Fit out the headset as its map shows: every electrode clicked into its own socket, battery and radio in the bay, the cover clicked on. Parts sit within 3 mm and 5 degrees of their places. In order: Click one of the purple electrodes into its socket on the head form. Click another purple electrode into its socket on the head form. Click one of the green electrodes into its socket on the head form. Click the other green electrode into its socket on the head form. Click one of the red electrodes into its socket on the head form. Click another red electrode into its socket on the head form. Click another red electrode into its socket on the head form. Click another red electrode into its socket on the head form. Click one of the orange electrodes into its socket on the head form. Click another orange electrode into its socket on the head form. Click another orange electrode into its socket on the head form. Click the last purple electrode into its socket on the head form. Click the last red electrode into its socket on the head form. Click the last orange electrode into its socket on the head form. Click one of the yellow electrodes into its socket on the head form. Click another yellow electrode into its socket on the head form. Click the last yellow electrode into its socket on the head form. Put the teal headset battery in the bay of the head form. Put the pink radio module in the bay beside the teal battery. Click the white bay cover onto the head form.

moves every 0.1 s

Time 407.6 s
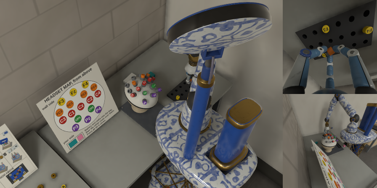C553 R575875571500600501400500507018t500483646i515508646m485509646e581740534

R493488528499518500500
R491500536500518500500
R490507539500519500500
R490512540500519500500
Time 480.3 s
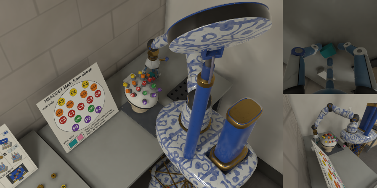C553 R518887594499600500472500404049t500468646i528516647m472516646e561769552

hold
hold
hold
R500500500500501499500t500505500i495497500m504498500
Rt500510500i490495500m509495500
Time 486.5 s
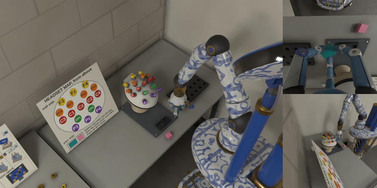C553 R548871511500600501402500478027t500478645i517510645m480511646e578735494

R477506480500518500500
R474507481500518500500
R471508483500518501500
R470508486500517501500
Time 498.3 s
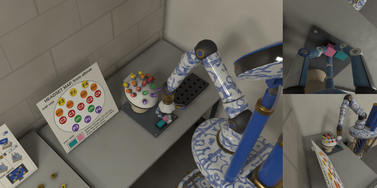C553 R534884509499600497430497428024t500482644i520510646m482509646e570749504

R500505500
R500505500t500509496m519494491
R500505500
R500506500
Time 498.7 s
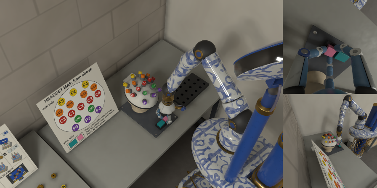C553 R534886509499600497430497428024t500482644i520510646m482509645e569750504

R500500500
Ri483491492m517492492
hold
hold
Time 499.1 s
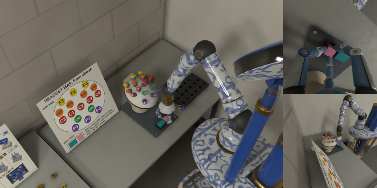C553 R534886509499600497430497428025t500482644i520510646m482509645e569750504

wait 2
Rt500508496i486494493m514493493
Rt500503499i494497498m506497498
Rt500499500i501500500m499500500
Rt500499500i501501500m499501500
Rt500499500i501501500m498501500
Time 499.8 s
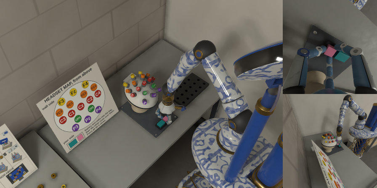C553 R534886509499600497430497428028t500480645i522511646m480509645e569750504

Rt500498500i501501500m498502500
Rt500494500i504503500m495504500
R500499500t500487501i510508500m488508501
R500493499t500485501i514511500m485511501
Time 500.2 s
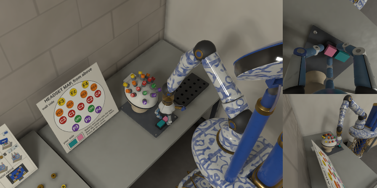C553 R534885509499600497430497428046t500471646i528515646m473515646e569750504

R501486500t500489501i508506500m490507501
R508480500i502502501m497503501
R517477501
R528474507501499500500m501499500
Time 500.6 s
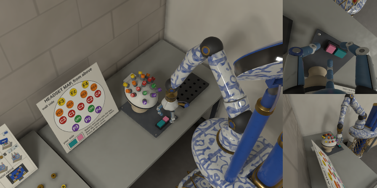C553 R539876509499600498431497428060t500463646i533520647m467520647e575743502

R535474512
R533477515501500499500
R528482515
R520488510501500499500
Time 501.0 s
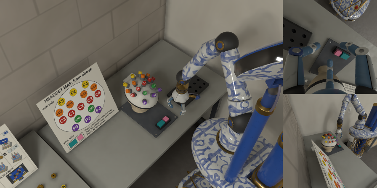C553 R553867515500600499431499428060t500463646i533519647m467519647e589734499

R513493505
R505497502
hold
R500500500
hold
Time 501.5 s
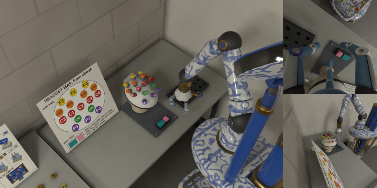C553 R555866516500600500431500428060t500463646i533519647m467519647e592733499

hold
B504497500
B512492500
B520487500
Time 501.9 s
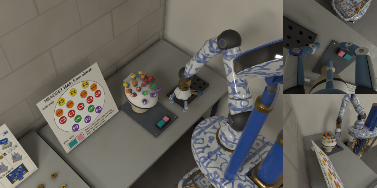C553 R555866520500600500431500428060t500463646i533519647m467519647e592733501

B527483499
B533480499
B537477500
B539475500
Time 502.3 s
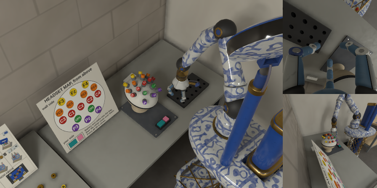C553 R553866538500600500431500428060t500463646i533519647m467519647e590733518

B539475499
B537477499
B533479500
B528482500
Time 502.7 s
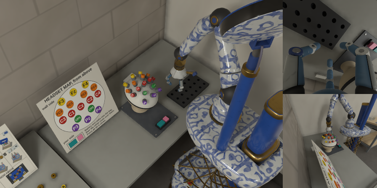C553 R552866556500600500431500428060t500463646i533519647m467519647e589733537

B521487500
B513492500
hold
hold
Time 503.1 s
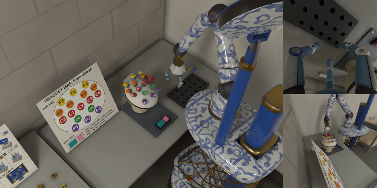C553 R552866562500600500431500428060t500463646i533519647m467519647e588733544

hold
hold
R496498502500497500500
R490497503500494500500
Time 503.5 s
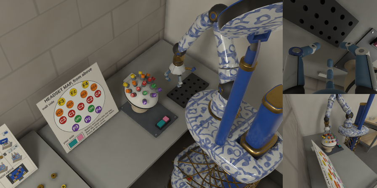C553 R550865562500600500433500426060t500463646i533519647m467519647e588733544

R478500506500490500500
R467504509500486500500
R461507512500483500500
R459509513500482500500
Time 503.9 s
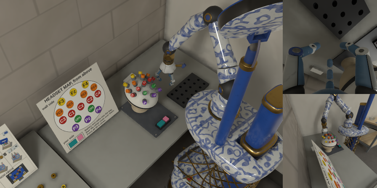C553 R536867566501600499451500413060t500463646i533519647m467519647e583739549

R459509512500482501500
R459509512501482501500
R459509512501482501500
R459509512501481501500
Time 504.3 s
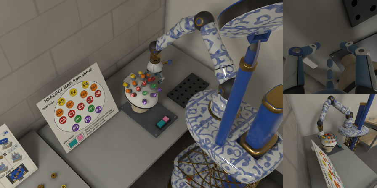C553 R518871572501600499477499403060t500463646i533519647m467519647e575751555

R459509512501481501500
R459509512501482501500
R459509512501482501500
R459509513501482501500
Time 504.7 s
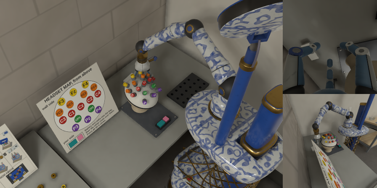C553 R500875578501600499505499400060t500463646i533519647m467519647e565765558

R458509513501482501500
R458510513501482501500
R463511511501484501500
R471512508501487501500
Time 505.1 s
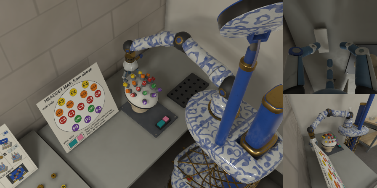C553 R485879582501600499527499404060t500463646i533519647m467519647e553783555

R483511505501491501500
R493510502
R498506501501499501500
hold
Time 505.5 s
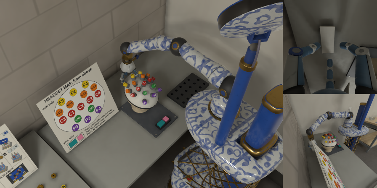C553 R480883584500600499535499406060t500463646i533519647m467519647e548790553

hold
hold
hold
R498501502
R496503504501500500500
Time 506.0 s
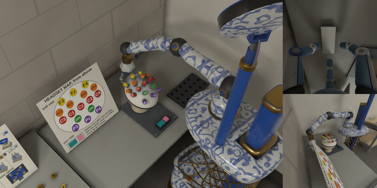C553 R480883584500600500535500406060t500463646i533519647m467519647e548791553

R497507503
R499510501
R500511500
R500510500
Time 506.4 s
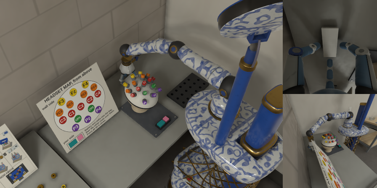C553 R479888585500600500535500406060t500463646i533519647m467519647e547795551

R500505500
hold
hold
R500500500500501500500t500502501i497498500m503499500
Rt500508501i492495500m507496500
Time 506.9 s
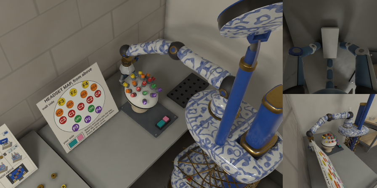C553 R479889585500600501534500406059t500463646i532519647m467519647e546796551

R500500500500502500500t500512500i489493500m510494500
Rt500503499i496498499m503498499
R500500500500501500500t500510497i487492495m512493496
R500500500500501500500t500518492i477486488m521488489
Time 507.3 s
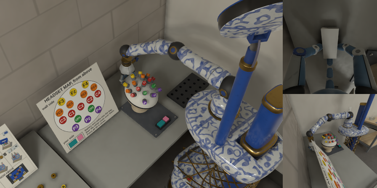C553 R479889585500600500533500405042t500471646i525515646m475514646e546796551

Rt500524489i471483483m528484484
Rm526485486
R501499500500499500500i473482484
R501498500500498500500
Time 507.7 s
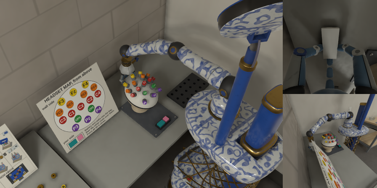C553 R479889585500600500533500405038t500473646i523515646m477513645e546796551

R500492500
R501485500
R508476500
R519471499
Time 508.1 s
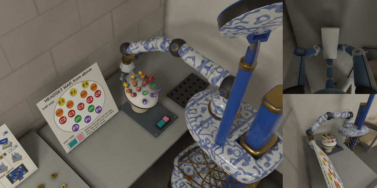C553 R480884585500600501534501406038t500473646i523515646m477513645e549789553

R534474497499501500500
R545480493e540456518
R551485489e542458514
R552489484499501499500e539461508
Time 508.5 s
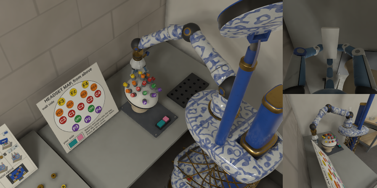C553 R498874582499600501533501406038t500473646i524515646m477513645e564770560

R551493480i474481484m525486486e534464502
R549495476e531467498
R547497472498501500500e527470494
R545498469e522471491
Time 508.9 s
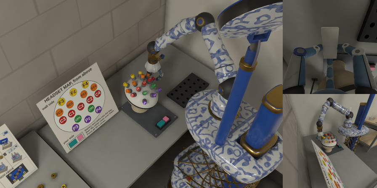C553 R519872571499600501532501405038t500473646i524514646m478513645e578754558

R542499465499501499500e516473488
R539500461499501499500
R535501458499501499500
R530502455499501499500
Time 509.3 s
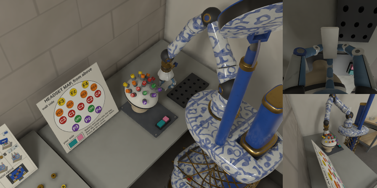C553 R536872555499600501530501405038t500473646i524514646m478513645e582742551

R524503451499501499500
R518503449499501499500
R511503447499501499500
R504503446499501499500e467493469
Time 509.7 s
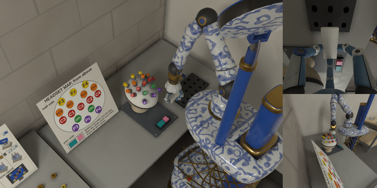C553 R543873533499600501529501404038t500473646i524514646m478513645e572735539

R495504447499501499500e466498470
R487505450500502499500i474480484m524486487e466503472
R478505454e469508478
R472505459499501500500e473511484
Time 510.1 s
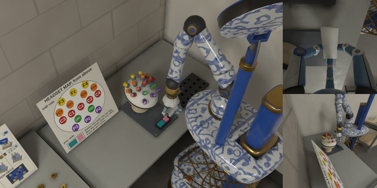C553 R537875511500600501527501404038t500473646i524514646m478513645e557735526

R471506469499501500500e478513490
R475506479e483513496
R484507489e488511498
R493508496
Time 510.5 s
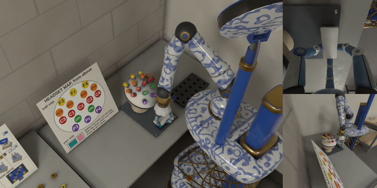C553 R527878500500600500526500403038t500472646i524514646m478513645e549741523

R498505500
hold
hold
hold
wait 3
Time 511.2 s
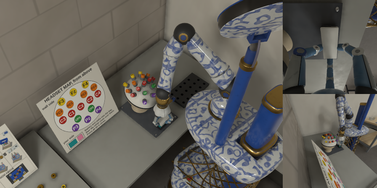C553 R526879500500600500526500403038t500472646i524514646m478513645e548742523

R499500500501501500500
R497502500502502499500
R497503500503502499500m523485487
R499504500
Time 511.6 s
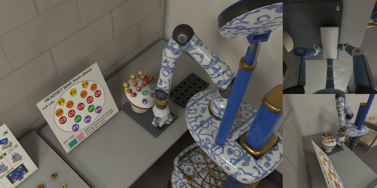C553 R525880501501600502524502403038t500472646i524514646m478513645e546743522

R500505500
R500505500
R500504500
R500504500
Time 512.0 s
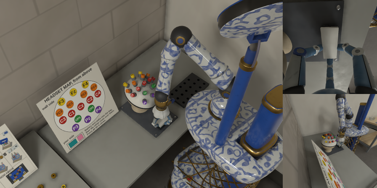C553 R525882500501600503524503403038t500472646i524514646m478513645e544744521

R500505500
R500505500
R501504500
R501504500
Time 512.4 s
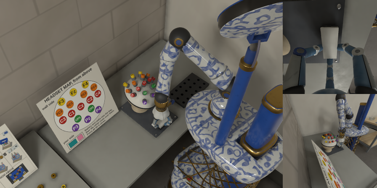C553 R525885500501600503524503403038t500472646i524514646m478513645e543746520

R500505500
R500506500
R500508500
R500509500i472484484m525486486
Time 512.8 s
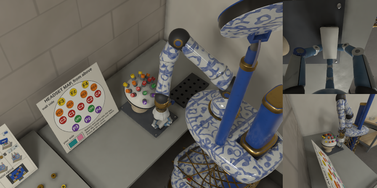C553 R525885500501600503524503403038t500472645i524513645m478512644e542747520

R500511501
R500513501
R501513501
R500500501t500522491i473484486m523487489
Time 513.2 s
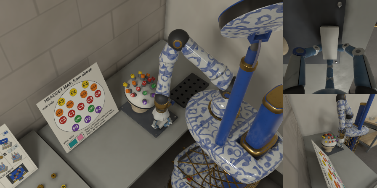C553 R525886500500600503524503403036t500472645i523514644m479512643e541747519

hold
hold
hold
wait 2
R502500501
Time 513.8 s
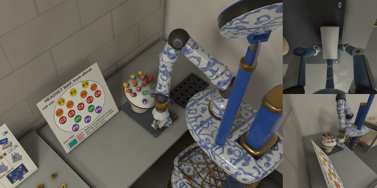C553 R525886500501600503524503403037t500473645i524514645m479512644e542747519

R502499501
hold
hold
R500500500500500500500
Rm524486487
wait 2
R501500501500501500500t500514495i482489492m515491493
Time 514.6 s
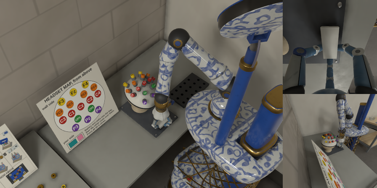C553 R525885500500600502524502403037t500472645i524514645m479512644e542747520

R501500501500502499500t500502499i497498499m503498499
Rt500499500i501500500m499500500
R501500501501500500500t500499500i501501500m499500500
Rt500499500i501501500m499500500
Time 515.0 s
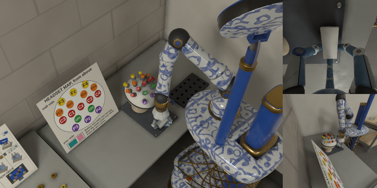C553 R525885500501600503524503403042t500470646i526516646m477513644e542747520

R501500501t500498500i501501500m499501500
Rt500492500i507503500m492504501
R501499500t500491500m490506501
R500493500t500494501i506502501m490505502
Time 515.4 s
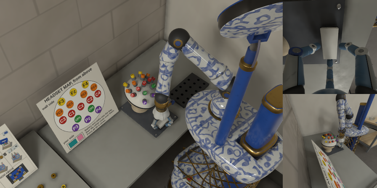C553 R525885500501600503523503403057t500462646i531518646m469518645e542746519

R500484498m495503501
R502476491499499500500
R503469482i501501500
R502463474499500500500
